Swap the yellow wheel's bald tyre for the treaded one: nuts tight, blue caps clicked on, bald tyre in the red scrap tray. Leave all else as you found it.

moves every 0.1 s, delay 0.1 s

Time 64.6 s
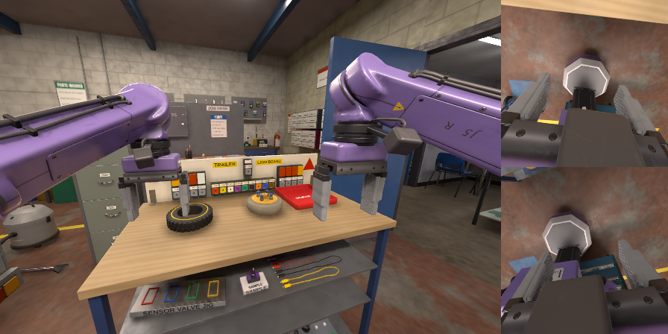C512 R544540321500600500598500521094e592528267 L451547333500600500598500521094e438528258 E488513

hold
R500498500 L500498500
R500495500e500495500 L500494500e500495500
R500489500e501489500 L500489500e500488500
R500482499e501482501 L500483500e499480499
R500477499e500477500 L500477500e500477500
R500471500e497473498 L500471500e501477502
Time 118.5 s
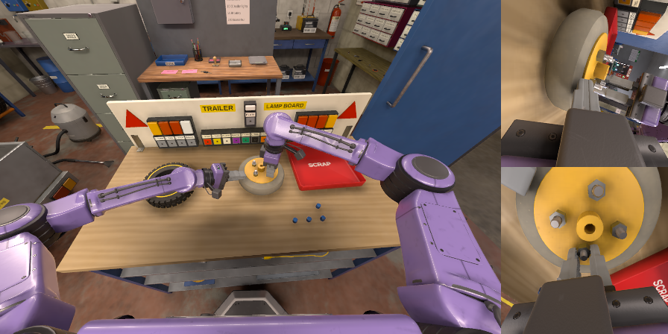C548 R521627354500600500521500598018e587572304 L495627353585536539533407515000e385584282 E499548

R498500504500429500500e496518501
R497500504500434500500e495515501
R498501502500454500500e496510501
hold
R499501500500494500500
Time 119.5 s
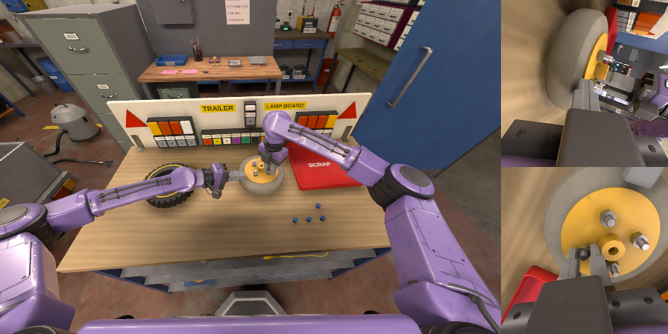C548 R520627356500600500428500570020e585579304 L495627353585536539533407515000e385585282 E499548

R501501497500569500500e505484498
R501500497500569500500
R500500497500569500500e501484499
R499500497500569500500
R498500497499569501500e499483499
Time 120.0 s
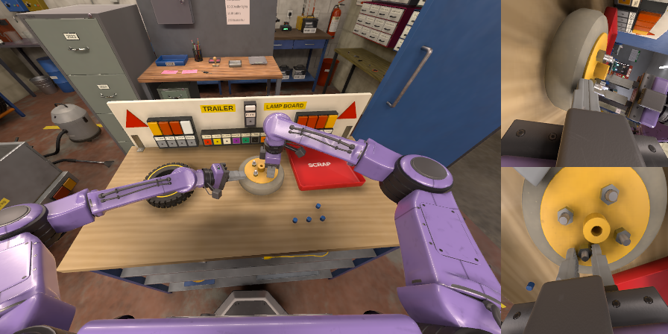C548 R521627354500600501526499597022e587571304 L495627353585536539533407515000e385585282 E499548

R497500498500568501500
R496500498500569500500e496483499
R496500499500569500500e494482499
R496500500499565500500e493484499
R498500501499544501500
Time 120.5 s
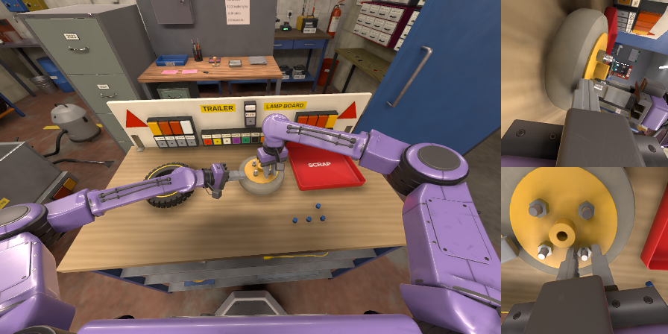C548 R519627353500600500598500521022e586562303 L495627353585536539533407515000e385584282 E499548

R499501501500517500478
R502501501500482500500
R503501501500454500500e505513501
R504501502500437500500
R504501503500431500500e505521502
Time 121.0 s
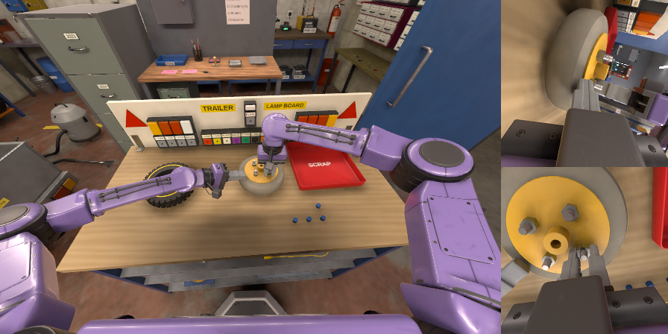C548 R519626353500600500600500508016e586561303 L495626353585536539533407515000e385584282 E499548

R503501503500431500500e505521501
R503501504500431500500
R502501504500431500500e502521501
R501501505500431500500e499521502
R499501505500431500500e497520502
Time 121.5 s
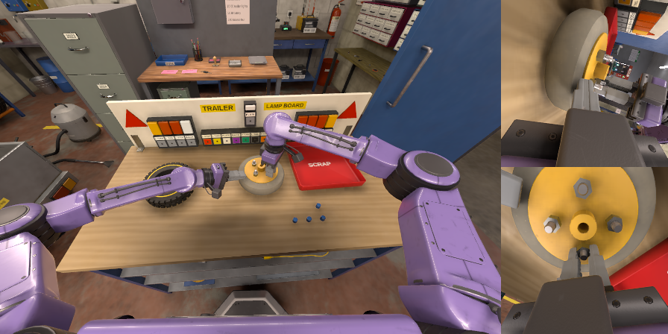C548 R521626354500600500539500592016e587570304 L495627353585536539533407515000e385584282 E499548

R498501505500431500500e496518501
R497501504500431500500e494518502
R497501504500435500500e495517501
R497501502500455500500e496511501
R498501501500482500510
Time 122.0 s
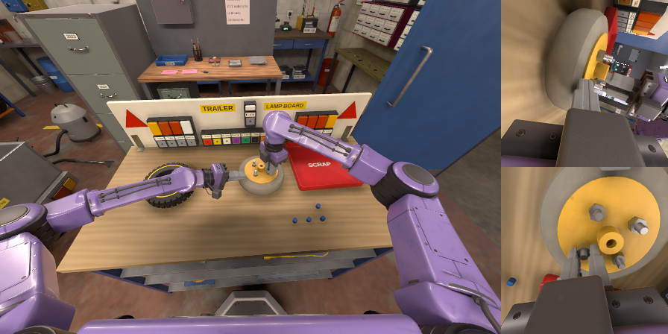C548 R520627356500600500437500578016e586578304 L495627353585536539533407515000e385584282 E499548

R500501499500519500506
R501501497500548500500e504490499
R502500497500565500500
R501500496500570500500e505484498
R501500497500571500500e504481498
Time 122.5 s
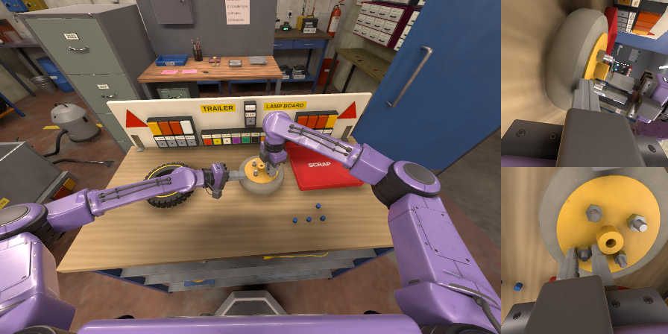C548 R520627355500600500463500593022e586576304 L495627353585536539533407515000e385585282 E499548

R499500496500571500500
R499500497500571500500e500482499
R498500497500571500500
R497501498500571501500e497482499
R496500499500571501500
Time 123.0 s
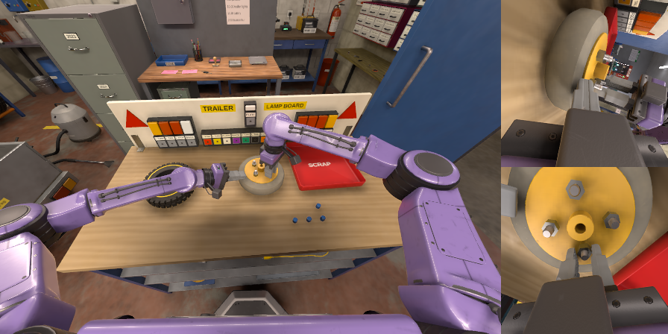C548 R520627354500600500568499574022e587567304 L495627353585536539533407515000e385585282 E499548

R496500500500571501500e494482499
R496500501499571500500e492482499
R496501502499570500500e491483499
R496500502500566500500e490482499
R498500502500546500500
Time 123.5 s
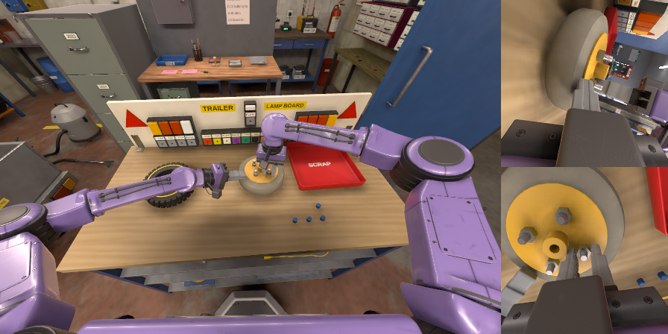C548 R518626353500600500596500471022e584558303 L495627353585536539533407515000e385584282 E499548

R500500502500519500478
R501501501500481500500
R503501499500452500500e508514501
R504501499500435500500
R504501500500430500500e511522501
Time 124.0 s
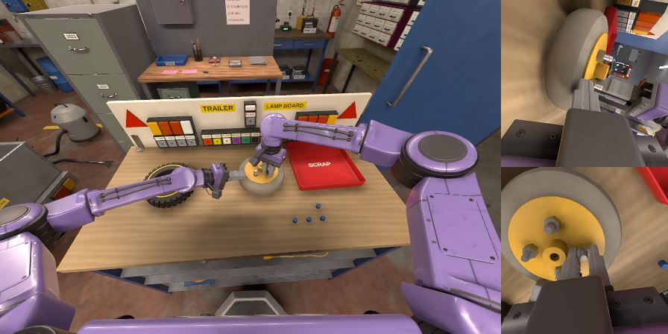C548 R518626353500600500591500458016e583557303 L495627353585536539533407515000e385584282 E499548

R504501501500429500500e508522502
R504501502500429500500e506521502
R504501503500429500500e505519501
R503501504500429500500e502520502
R502501504500429500500e501522502
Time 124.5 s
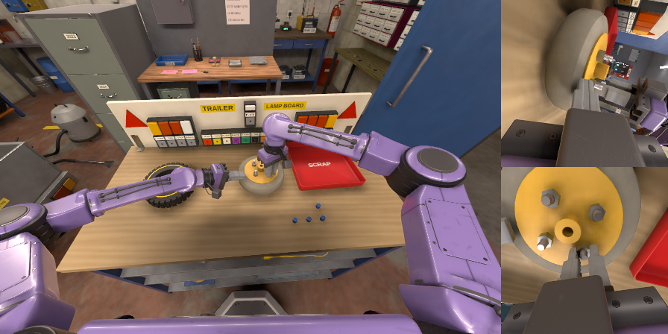C548 R520626353500600500578500563016e587566303 L495627353585536539533407515000e384584282 E499548

R501501505500429500500e499521502
R500501505500429500500e498519502
R499501505500429500500e495519502 L500506500
R498501505500429500500e494519502
R497501504500433500500e495516501
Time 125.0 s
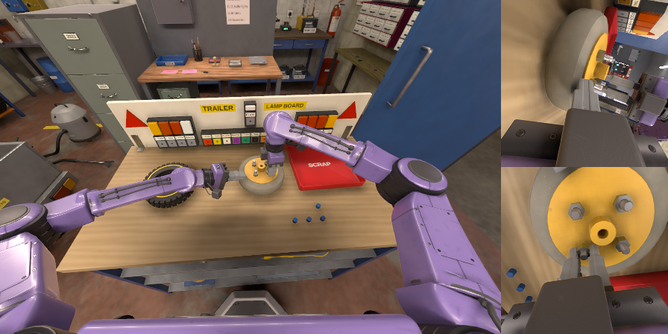C548 R521626355500600500477500597016e587575304 L495627353585536539533407515000e385584282 E499548

R498501503500454500500e496510501
R498501501500478500500
R499501500500494500500
hold
hold
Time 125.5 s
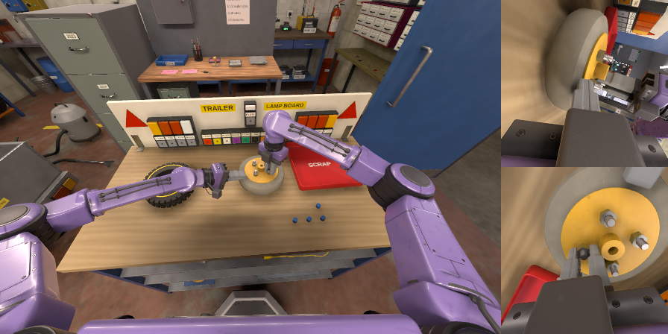C548 R520626356500600500424500565016e585579304 L495627353585536539533407515000e385584282 E499548

R500501499500525500510e503495499
R501501497500550500506
R502501496500567500500e505483499
R502500497499571500500e503481499
R501500497499571500500e502484499
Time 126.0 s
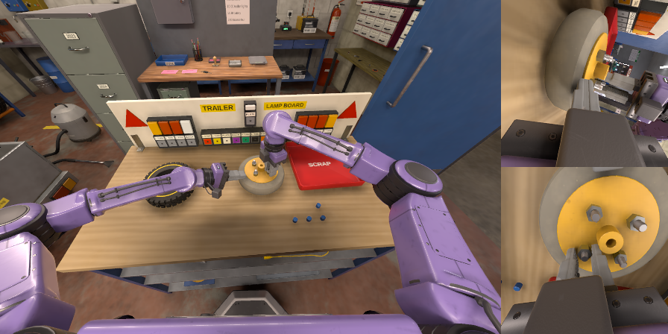C548 R520626356500600501463499593022e587575304 L495626353585536539533407515000e385584282 E499548

R499500497500571500500
R498500497500571500500e501481498
R498500497500571500500
R497501498500571500500e497483499
R496501499500571500500
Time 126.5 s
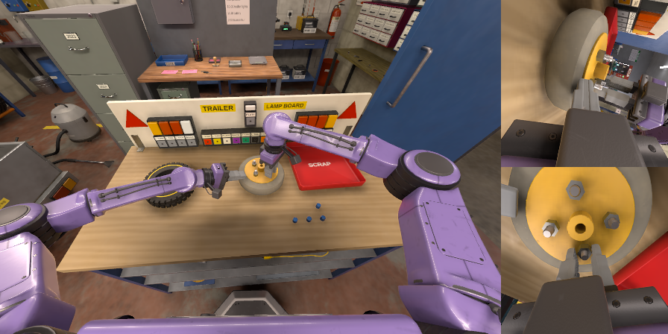C548 R520626354500600500568500574022e587567304 L495627353585536539533407515000e385584282 E499548

R496501500500571501500e494482499
R496500501500571501500e493479498
R496500502500571501500e493482498
R496500502500566500500e490482499
R498500502500546500500
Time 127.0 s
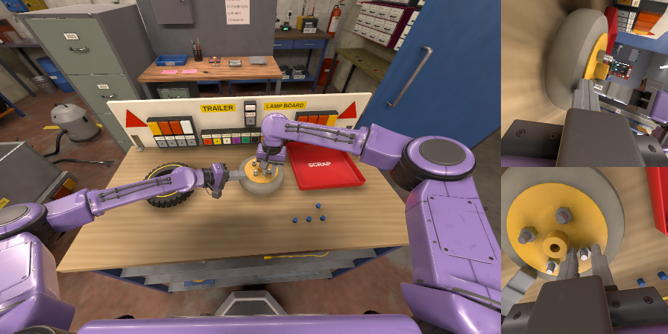C548 R518626353500600500596500471022e584558303 L495627353585536539533407515000e385584282 E499548

R500500502500518500478
R502501501499481500500
R503501500499452500500e508515501
R504501500500435500500
R505501501500430500500e511522501
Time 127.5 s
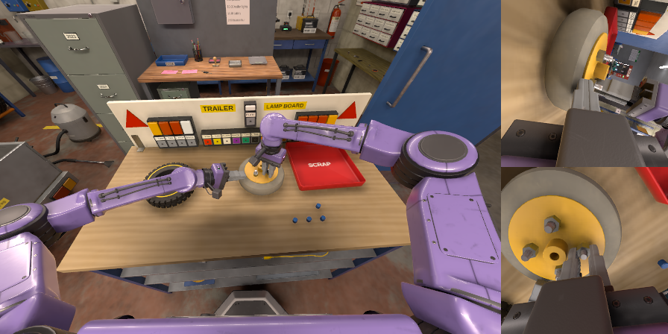C548 R518626353500600500591500458016e583557303 L495627353585536539533407515000e385585282 E499548

R505501502500428500500e509521501
R504501503500429500500e506522502
R503501504500429500500e504522502
R503501504500429500500e504521501
R502501505500429500500e502521501
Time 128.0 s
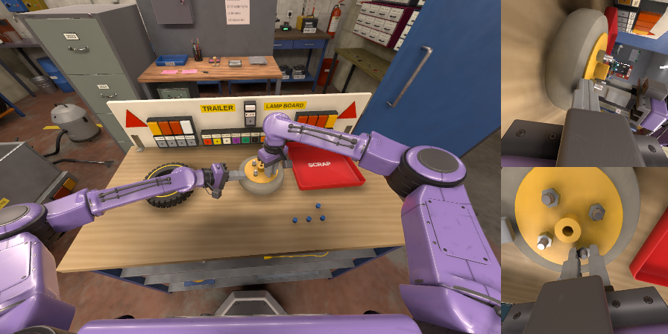C548 R520626353500600500584500554016e587566303 L495627353585536539533407515000e385584282 E499548

R500501505500429500500e500519501
R499501505500429500500e497519502
R498501505500429500500e495518502
R497501505500429500500e494518502
R497501504500433500500e495518501
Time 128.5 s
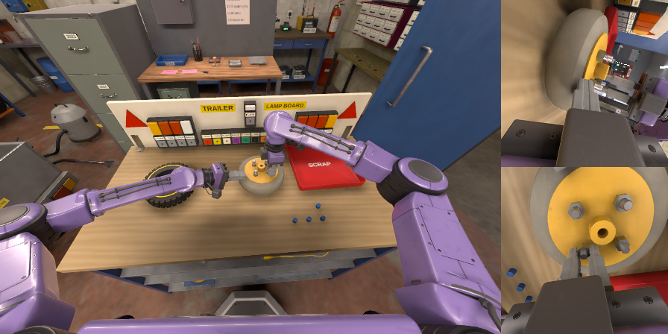C548 R521626355500600500477500597016e587575304 L495626353585536539533407515000e384584282 E499548

R497501502500454500500
R498501501500482500510
R500501499500519500506
R501501498500548500500e504488499
R502501498500565500500
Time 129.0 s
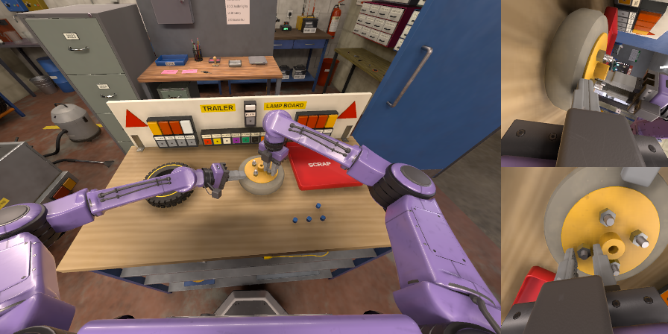C548 R520626356500600500430500571025e585578305 L495626353585536539533407515000e385584282 E499548

R501501497500570500500e505484498
R501500496500571500500
R499500496499571500500e502483498
R498500497499571500500e499482499
R497501497499571500500
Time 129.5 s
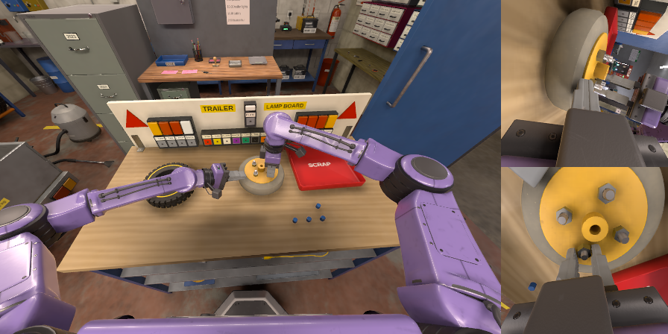C548 R521626355500600501518499598022e587571304 L495627353585536539533407515000e385585282 E499548

R497500498500571500500e497481499
R497500499500571500500
R496500500500571500500e495481498
R496500501500570500500e492481499
R496500502500570500500e491482499
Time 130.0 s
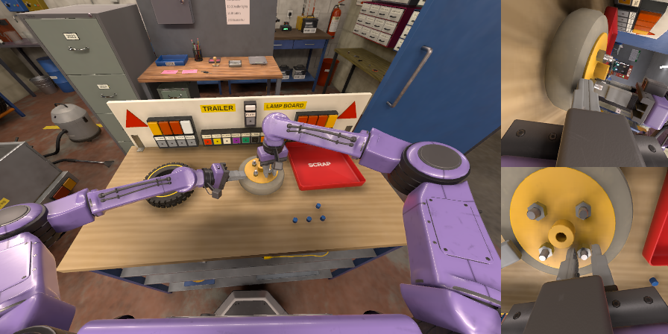C548 R519626353500600500599500515022e586562303 L495627353585536539533407515000e385584282 E499548

R496500502500567500500e491482498
R498500502500546501500
R500501502500518500478
R502501501500481500500
R503501500500452500500e508514501
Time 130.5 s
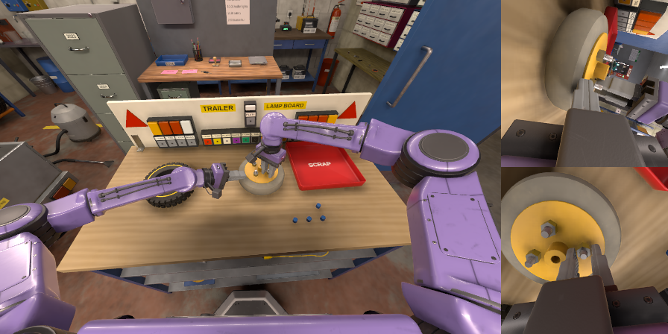C548 R518626353500600500578500437022e583555303 L495627353585536539533407515000e385584282 E499548

R504500500500435500500
R505500501500430500500e510523502
R504500502500429500500e508523502
R504500503500429500500e507521501
R503500504500429500500e504519501
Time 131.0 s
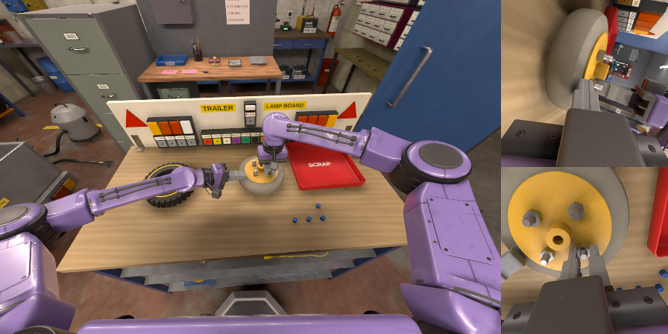C548 R519626353500600500597500523016e586563303 L495627353585536539533407515000e385584282 E499548

R503500504500429500500e503518501
R502500505500429500500e502520501
R501500505500429500500e499520502
R499500505500429500500e497519502
R498500505500429500500e496519501
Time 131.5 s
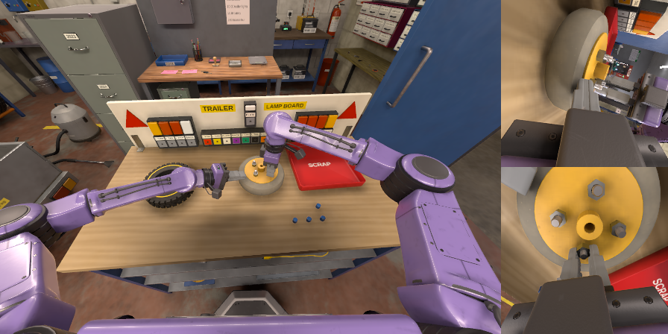C548 R521626354500600500521500598016e587572304 L495627353585536539533407515000e385585282 E499548

R497500505500429500500e494517502
R497501504500433500500e495517501
R497501502500454500500
R498501501500478500500
hold
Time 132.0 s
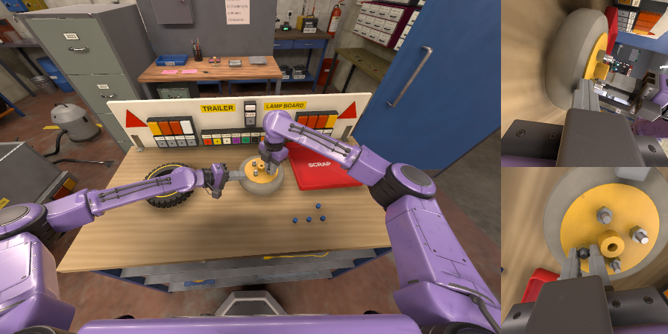C548 R520626356500600500427500568016e585579304 L495627353585536538533407515000e385584282 E499548

hold
hold
R500501499500525500510
R501501497500550500506e503488500
R501501496499567500500
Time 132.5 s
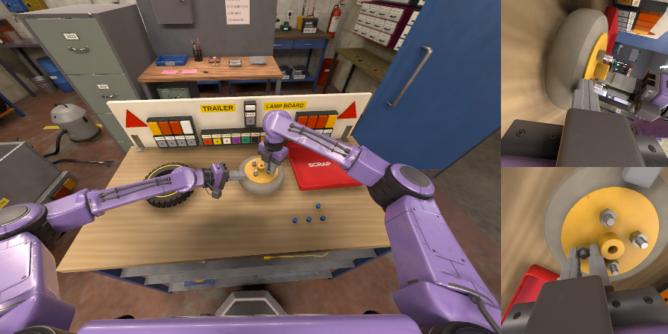C548 R520626356500600500425500566016e585579304 L495627353585536538533407515000e385584282 E499548

R500501496499571500500e503484499
R500500496500572500500e504482498
R500500496500571500500e503482498
R499500497500571500500e501480498
R498500497500571500500
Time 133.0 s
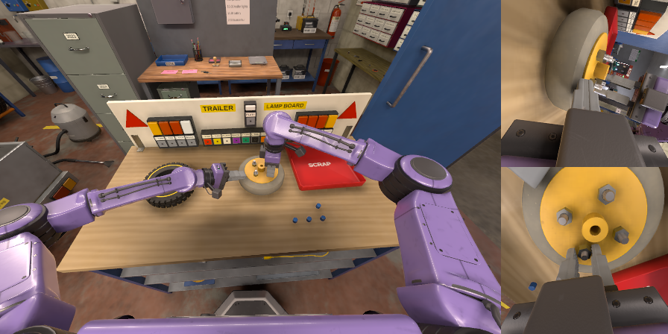C548 R520626354500600500529500596022e587571304 L495627353585536538533407515000e385584282 E499548

R497500498500571500500e497481499
R496500499500571501500
R496501500500571501500e494482499
R496500501500571500500e492481499
R496501502499570500500e491483499
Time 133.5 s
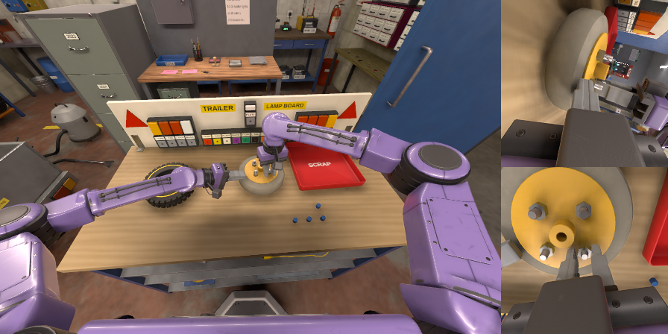C548 R519626353500600500599500515022e586562303 L495627353585536538533407515000e385584282 E499548

R496500502500566501500e492482498
R498500502500546501500
R500500503500519500478
R502501501500483500500
R503500500500457500500e507512501
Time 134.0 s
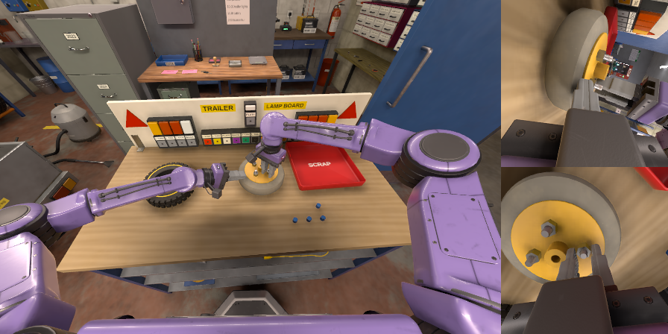C548 R518626353500600500577500437022e582555303 L495627353585536539533407515000e385584282 E499548

R504499500500441500500
R504499500500436500500e508518502
R504498501500435500500e507519502
R504498502500439500500e507518501
R502498502500459500500e503511501
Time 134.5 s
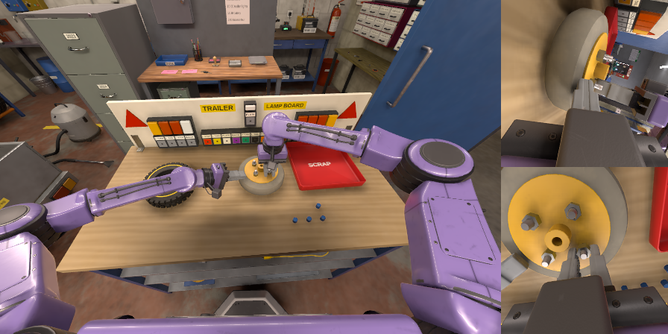C548 R519626353500600500600500505018e586562303 L495626353585536539533407515000e385584282 E499548

R501498502500480500500
R500498501
hold
hold
R501499502500479500500
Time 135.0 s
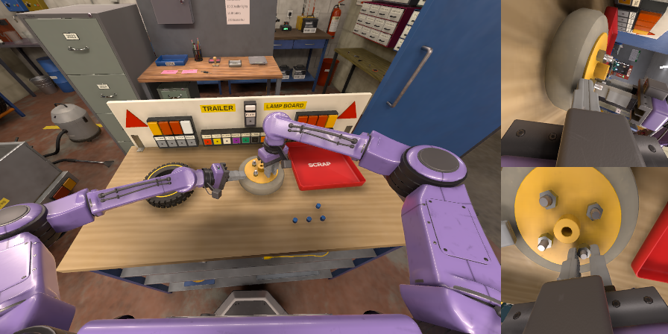C548 R520626353500600500587500550018e587565303 L495627353585536539533407515000e385584282 E499548

R501501503500458500500e501512501
R502501504500443500500e502517501
R502503504500440500500e502520501
R501502504500439500500e499519502
R500502504500439500500e498519502
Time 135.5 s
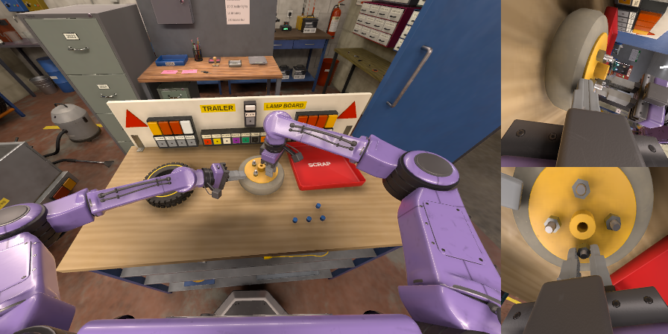C548 R521626354500600500543500590018e587570304 L495627353585536539533407515000e385584282 E499548

R499501504500440500500e496516501
R499501504500440500500e497514501
R498501504500440500500e496514501
R497501504500443500500e495515501
R498501502500461500500e496511501
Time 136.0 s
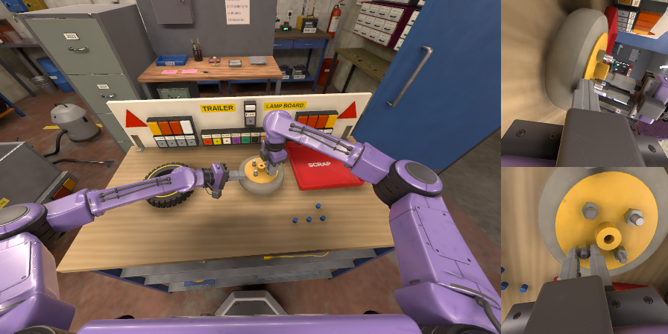C548 R521626356500600500459500591018e586577304 L495627353585536539533407515000e385584282 E499548

R499501501500485500510
R500501499500519500504
R501501498500546500500e504490499
R501501498500563500500
R502501497500568500500e505484498
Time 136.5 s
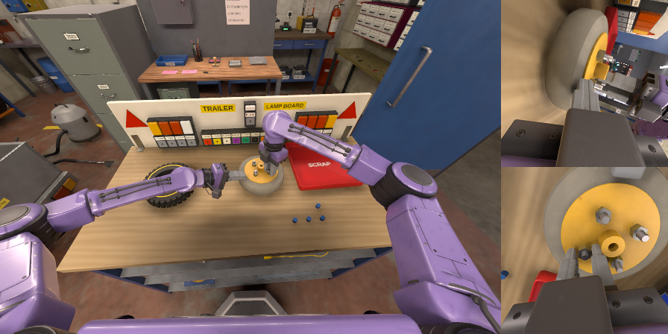C548 R520626356500600500435500576022e586578305 L495627353585536539533407515000e385585282 E499548

R502500498500570501500
R500500497500569501500e502482499
R498500497500569500500
R498501497499569500500e497483500
R497501498499569500500
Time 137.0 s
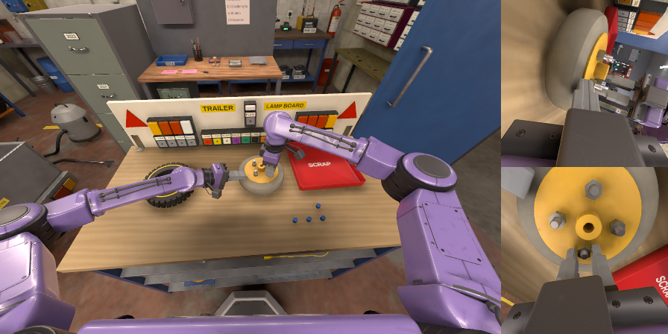C548 R520626354500600501536500593022e587569304 L495627353585536539533407515000e385584282 E499548

R497500498500569501500e497483499
R496500499500569500500
R496500500500565500500e494484499
R498500501500544500500
R499500501500517500478
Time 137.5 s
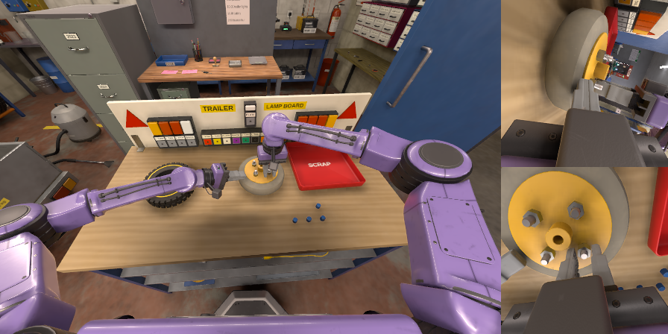C548 R519626353500600500600500501022e585560303 L495627353585536539533407515000e385585282 E499548

R502500501500481500500
R503501501500454500500e505513501
R504501502499437500500
R504500503499432500500e506521501
R504500504500431500500e505520501
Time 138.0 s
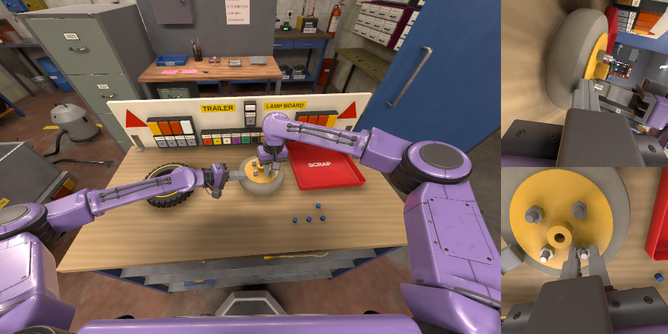C548 R519626353500600500598500519016e586563303 L495627353585536539533407515000e385584282 E499548

R503500504500431500500e502521502
R502500504500431500500e500519502
R501500505500431500500e500520501
R500500505500431500500e499518501
R499500505500431500500e495518502
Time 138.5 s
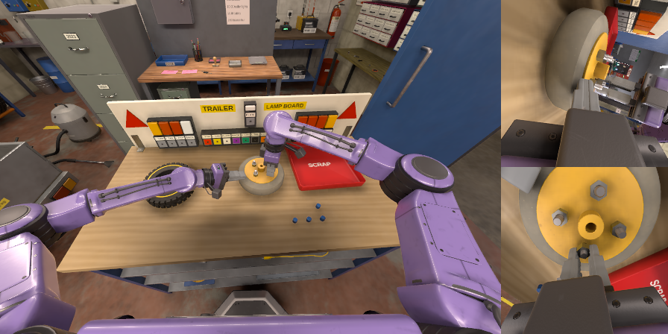C548 R521626355500600500518500598016e587572304 L495627353585536538533407515000e385585282 E499548

R498500504500431500500e496516501
R497500504500435500500e495515501
R498500503500456500500e497512500
R499500501500479500500
hold
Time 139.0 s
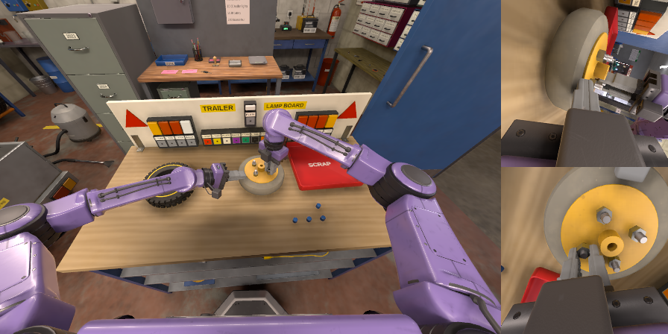C548 R520625356500600500427500568016e585579304 L495627353585536538533407515000e385584282 E499548

R500501501500499500500
hold
hold
R500490500
R500480499
